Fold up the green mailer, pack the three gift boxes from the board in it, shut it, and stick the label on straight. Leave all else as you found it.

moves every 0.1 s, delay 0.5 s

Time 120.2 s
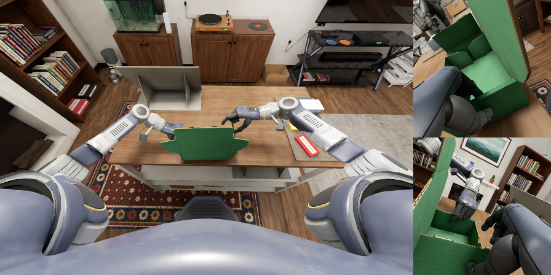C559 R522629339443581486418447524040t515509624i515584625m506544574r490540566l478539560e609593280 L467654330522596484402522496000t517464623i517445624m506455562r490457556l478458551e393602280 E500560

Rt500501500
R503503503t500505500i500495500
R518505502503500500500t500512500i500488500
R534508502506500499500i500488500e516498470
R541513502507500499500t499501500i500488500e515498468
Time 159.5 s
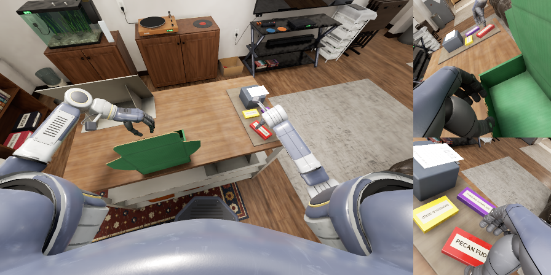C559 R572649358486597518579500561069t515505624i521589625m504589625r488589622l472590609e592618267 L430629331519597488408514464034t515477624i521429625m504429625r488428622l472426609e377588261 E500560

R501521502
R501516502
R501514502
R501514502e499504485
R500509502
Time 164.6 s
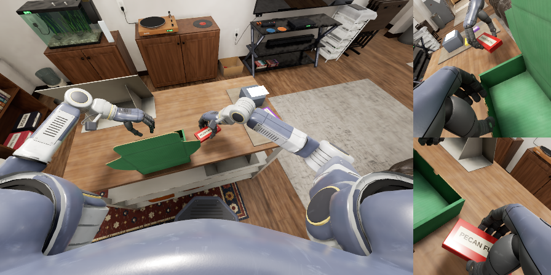C559 R495637337484598485432501574050t516513624i521579626m504578625r487577621l473576609e590603295 L430629331519597488408514464034t515477624i521429625m504429625r488428622l472426609e377588261 E500560

R452501490500470501500
R452501491500471501500
R453502491500472500500
R456504490501475500500e441482500
R458506485501484502500e455488496 Li501488503
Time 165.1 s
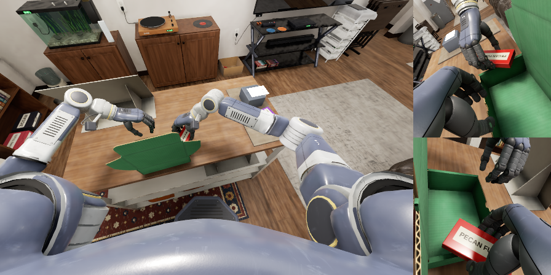C559 R469637329495597478403501525050t516513624i521579626m504578625r487577621l473576609e569596312 L430629331519597488408514464034t515477624i521429625m504429625r488428622l472426609e378588261 E500560

R461508480 Li501480505m500488503
R470504481t500513499r501498500 Li501473506m500483504
Li501468508m500477507
Li501461508m500472508
Li501457508m500469508
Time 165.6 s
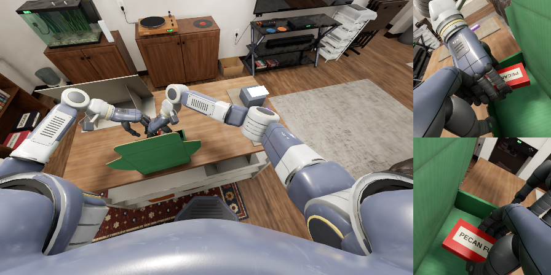C559 R447639325506597477403501476050t516512624i521578626m504577625r487575622l473575609e537589316 L427629330518598488408512463020t515477624i520445621m504440623r488428622l472426609e378588260 E500560

Li501453506m501466507
Li501450505m501464507
Lm502462506
Lm503461505
Li500452503m503461505
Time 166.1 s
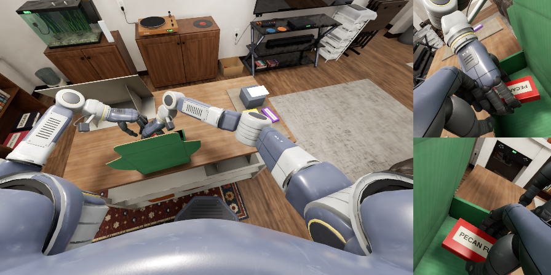C559 R440643322498597476403493478051t517512624i521578626m504577625r487575622l473575609e534593314 L425628330520597489409514462012t515478624i520453619m504449620r488428622l472426609e377588259 E500560

R483493487 Lm503461505
R500501503500500500500 L501501502500500500500t500497500i500453502m503463505r500503500l500504500
Lt500496500i500454503m503463505r500504500
Li501468500r500504500
Li501478500m503494501
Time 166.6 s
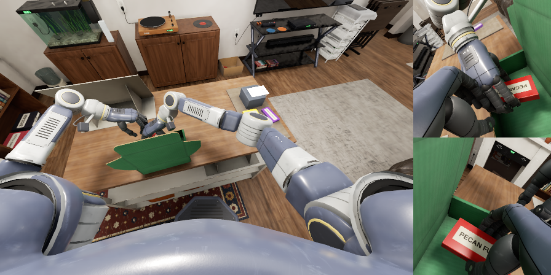C559 R440643323497597476402492479051t517512624i521578626m504577625r487575622l473574609e535593314 L425628330519598489409513461017t515478624i520449622m504443622r488428622l472426609e377588259 E500560

R493498498 Li501479500m502497501
Li502480501m502500501
Li502481500m501502500
Li502481500m501504500
Li501480500m501503499
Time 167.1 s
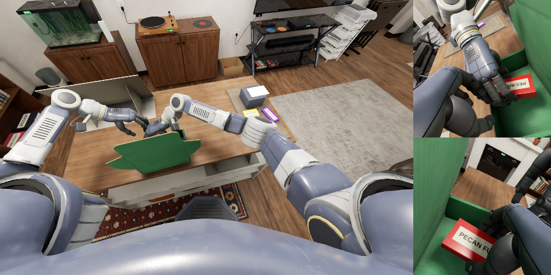C559 R441643324491596474402487485051t517512624i521578626m504577625r487574622l473575609e539596313 L422627330519598490410513459040t515474624i520425626m504413627r488432622l472430609e377587258 E500560

Li501480500m500506499
Li501480501m500507499
Lm500508499
L505503501m500508499
L494502498m500507498
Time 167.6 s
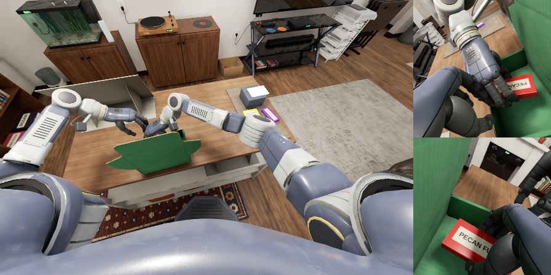C559 R441644323494597475402489483051t517512624i521578626m504577625r487574622l473575609e538595313 L423627330519598489409513460034t515474624i521430626m505420628r488432622l472430609e377587258 E500560

L482502495i502479501m500505499
L475501493i502484500m500501499
Rr500497499 L472500492i501493499e496494474
L467500487500497501500i499509499m500499500e496493467
L464501481500494501500i499517499e499497459
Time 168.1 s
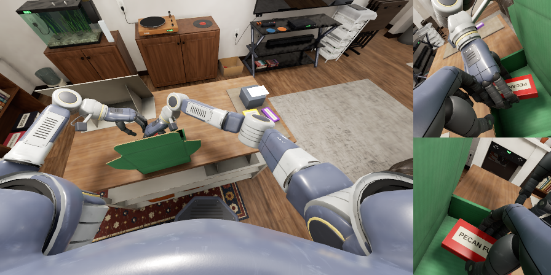C559 R441644323495597475402490482051t517512624i521578626m504577625r487574622l473575609e537595313 L423627330519598489409513460028t515474624i521432626m504430626r488432622l472430609e377587258 E500560

L461502476500493500500i499517499e502500455
L459503474500492500500e504499455
L459503473499491500500e505498456
L459503473499491500500e506497459
L459503474500491500500i500501500e507496463
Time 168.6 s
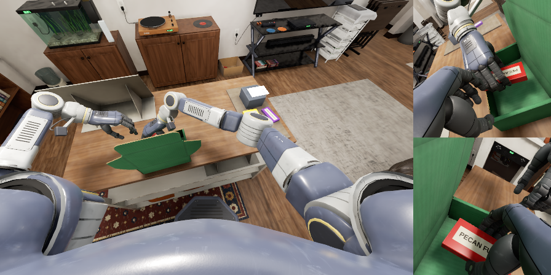C559 R440642322497597475402491480050t517512624i521578626m504577625r487575622l473575609e535593314 L409627325519598490410513459034t515474624i522416626m504433625r488432622l472430609e376586251 E500560

L462502476500492501500
L477501485500495501500
L492501496
hold
hold
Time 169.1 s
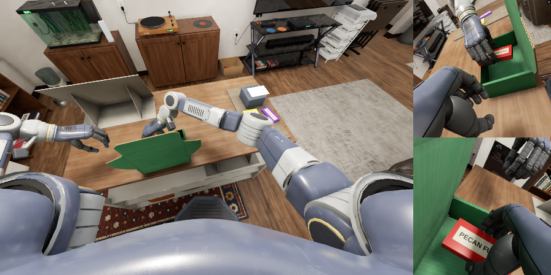C559 R440642323497597476402492480050t517512624i521578626m504577625r487575622l473575609e535593314 L387628310521598493417514445026t515474624i521432625m504433625r488432622l472430609e377585235 E500560

hold
hold
L501501501
hold
hold
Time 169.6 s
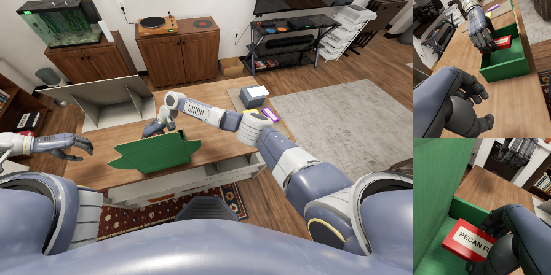C559 R440643323497597476402492480050t517512624i521578626m504577625r487575622l473575609e536593314 L376628303521598495422514439026t515474624i521433625m504433625r488433622l472430609e378584230 E500560

R500498503
R500494503
Rt501513499r500497499 L501500501
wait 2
L500501502
R498501502500499499500
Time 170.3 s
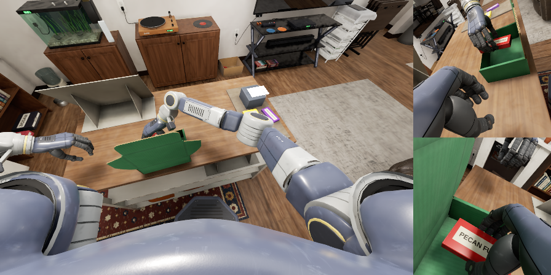C559 R440642323497597476402492480050t517512624i521578626m504577625r487575622l473575609e536593314 L376628303521598495422513439026t515474624i521433625m504433625r488433622l472430609e378584230 E500560

R492501497501494496500
R486502492503489493500
R488510495502492495500t499513499r501498500
R494519500501497498500
R499527503
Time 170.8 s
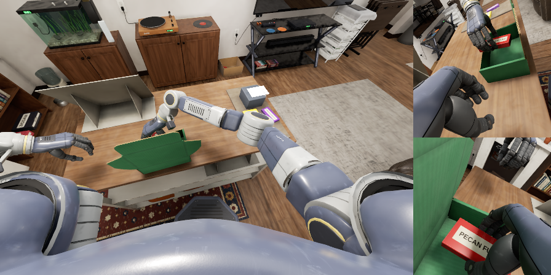C559 R440641323497597476402492480050t518512624i521578626m504577625r487575622l473575609e536593314 L376628303521598495422513439026t515474624i521433625m504433625r488433622l472430609e378584230 E500560

R500532504
R499533505
R498530504
R497524504
R498518504
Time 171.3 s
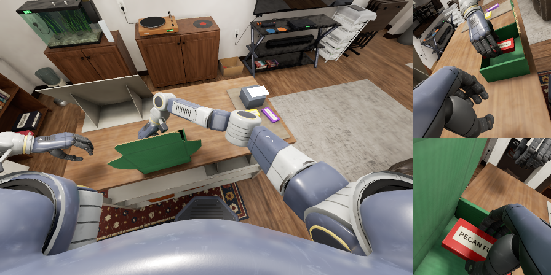C559 R437646319507597479405500469050t517513625i521578626m504577625r488576622l473575609e526590313 L376628303521598495422513439026t515474624i521433625m504433625r488433622l472430609e379584230 E500560

R499510504
hold
hold
hold
Rt500509499i500495499m500498499r500498500
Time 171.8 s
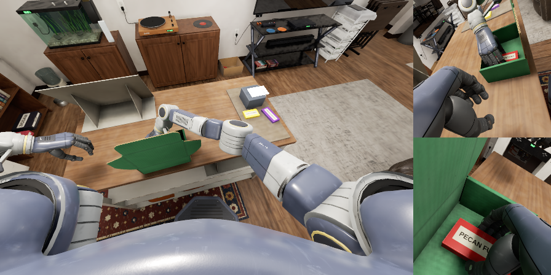C559 R436661320507597478405500469050t517513625i521578626m504578625r488576622l473575609e521594308 L376628303521598495422513439026t515474624i521433625m504433625r488433622l472430609e378584230 E500560

Rt500503500i500498500m500499500r500499500
Rt500499500i500501500m500501500r500501500l500501500
Rt500498500i500502500m500502500r500502500l500503500
Rt500497500i500503500m500504500r500504500l500504500
Rt500496500i500504500m500504500r500505500l500505500
Rt499496500i500506500m500507500r500509500l501508501
Rt498498500i500504500r500510500
Rm501505500r500509499
Rm501503500r500506499l499504499
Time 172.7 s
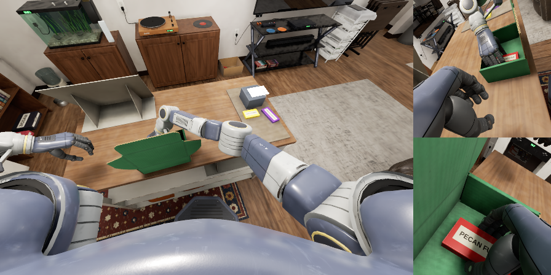C559 R436662320506597479405499469055t518510625i521581626m504579625r487577622l473577609e520595307 L376628303521598495422513439026t515474624i521433625m504433625r488433622l472430609e378584230 E500560

Rr500500499l499503499
Rt499501500r500497500
hold
hold
R498491504t500502500i500499500m499500500r500498500l500499500e511497509
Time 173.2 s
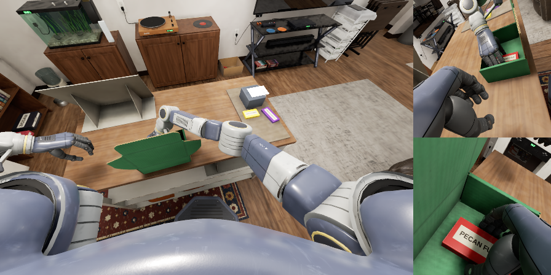C559 R436662320506597479405499469065t516507625i521586626m504587625r487590622l473586610e520595307 L376628303521598495422513439026t515474624i521433625m504433625r488433622l472430609e378584230 E500560

R498479504t500506500i500497500m500498500
R500468504t500511500i500494500m500496500
R502462503t500499500i499500500m500498500
R509461507i500502500
R518466511499501499500e528488515
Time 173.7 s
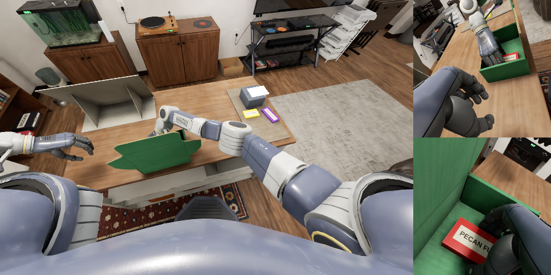C559 R436661319507597479405500469065t515507625i521586626m504588625r488587621l472589609e520595307 L376628303521598495422513439026t515474624i521433625m504433625r488433622l472430609e378584230 E500560

R532478518499509499500e546497513
R545491522499519500500e564508508
R552498524500526501500e573513500
R553501524500529500500e571512492
R553502523499530500500e566511485
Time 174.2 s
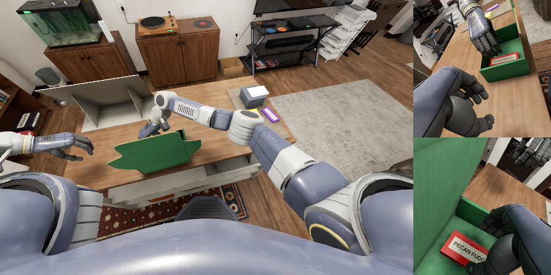C559 R439641321506598479405500469060t515510625i521584626m504585625r488586621l472588609e528590313 L376628303521598495422513439026t515474624i521433625m504433625r488433622l472430609e378584230 E500560

R552501523499530500500e561509480
R552501524499530500500e555508475
R553502524499530500500e550508471
R554502524500530499500e545507469
R554502524500531499500e539508467
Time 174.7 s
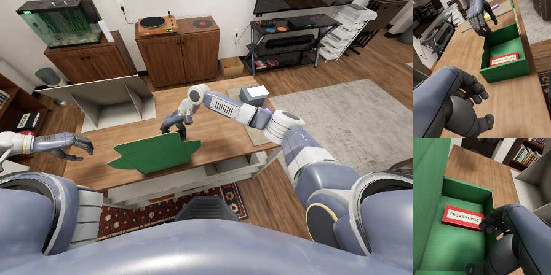C559 R464637332497598478401500511062t515509625i521585626m504586625r488586621l472588609e558593315 L376628303521598495422513439026t515474624i521433625m504433625r488433622l472430609e378584230 E500560

R553502524499531500500e533508466
R552502523499530500500e527509466
R553502523500530499500e522510467
R553503524500531499500e517510469
R553503524499531500500e513509471
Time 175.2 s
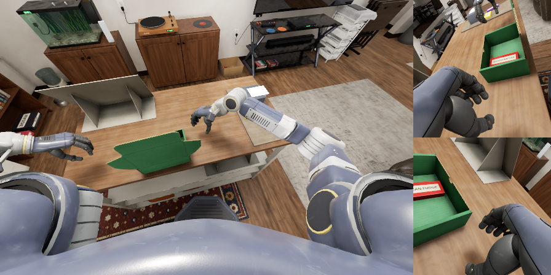C559 R493637344485597483423499564062t515509625i521585626m504586625r488586621l472588609e586599302 L376628303521598495422513439026t515474624i521433625m504433625r488433622l472430609e378584230 E500560

R553502523499530500500e510509474
R553503523500530499500e507509478
R552503523500531499500e504508482
R552503523500531500500e503505486
R552502524500531500500e502504491
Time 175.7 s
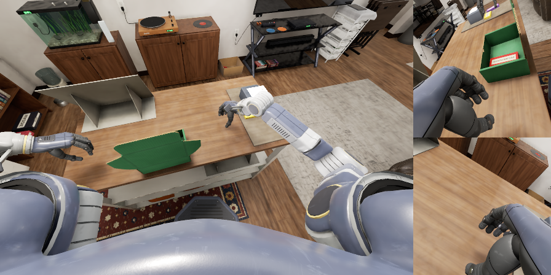C559 R522637357478597494473499596062t515509625i521585626m504586625r488586621l472588609e597603287 L376628303521598495422513439026t515474624i521433625m504433625r488433622l472430609e378584230 E500560

R552503524499530500500e501502495
R552503523499530500500e501500499
R552503523500531499500e501498502
R551504523500530499500e500496506
R546509522500525500500e500497504
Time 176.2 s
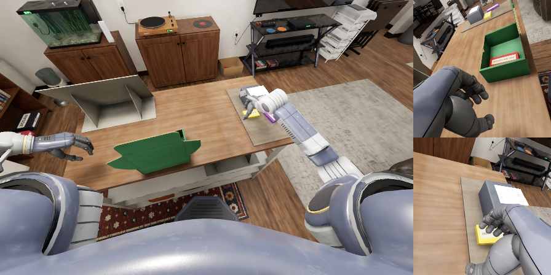C559 R551637369478597508531499595062t515509625i521585626m504586625r488586621l472588609e599606281 L376628303521598495422513439026t515474624i521433625m504433625r488433622l472430609e378584230 E500560

R540516519500519500500e500499501
R530528515500511500500e500504494
R521534511e501508489
R511525507
hold
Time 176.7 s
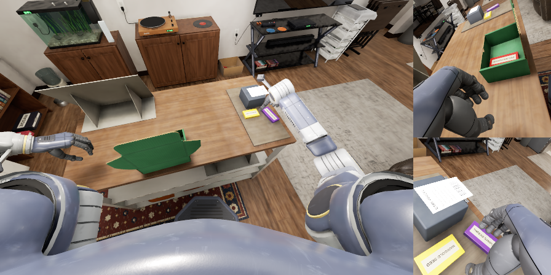C559 R579638381486597518578500563062t515509625i521585626m504586625r488586621l472588609e597604287 L376628303521598495422513439026t515474624i521433625m504433625r488433622l472430609e378584230 E500560

hold
R500503502
hold
hold
R501503503
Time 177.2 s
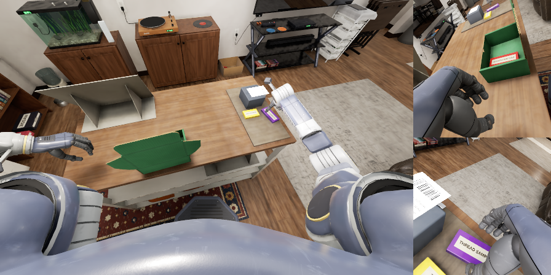C559 R591649386488597520586500552062t515509625i521585626m504586625r488586621l472588609e594604290 L376628303521598495422513439026t515474624i521433625m504433625r488433622l472430609e377584230 E500560

hold
R501503503
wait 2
R503513502500502500500
R504522502500504500500
R503522502
R502518502
R501516502
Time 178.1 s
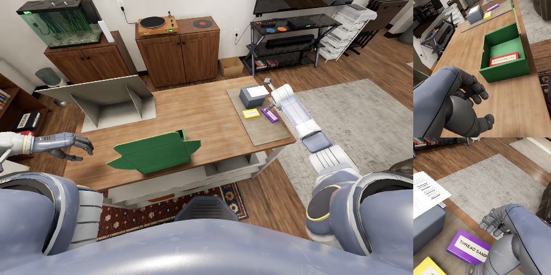C559 R591649386488597520585500552062t515509625i521585626m504586625r488586621l472588609e594604290 L376628303521598495422513439026t515474624i521433625m504433625r488433622l472430609e378584230 E500560

R500514503
R500509503
R501505503
hold
hold
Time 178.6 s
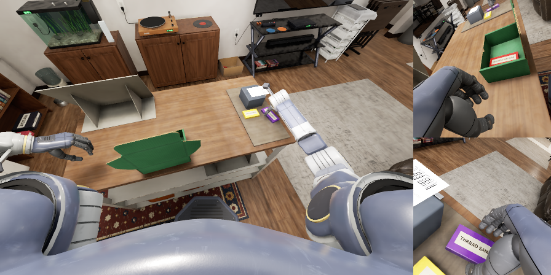C559 R592657386489597521587500549062t515509625i521585626m504586625r488586621l472588609e592606289 L376628303521598495422513439026t515474624i521433625m504433625r488433622l472430609e378584230 E500560

Rt500503500i500496500m500496500r500495500l500495500
Rt500504500m500495500l500494500
Ri500496500m500495500r500495500l500495500
Rt500504500i500495500m500495500r500495500l500495500
Rt500504500i500495500m500495500r500495500l500495500
Rt500504500i500495500m500495500r500495500l500495500
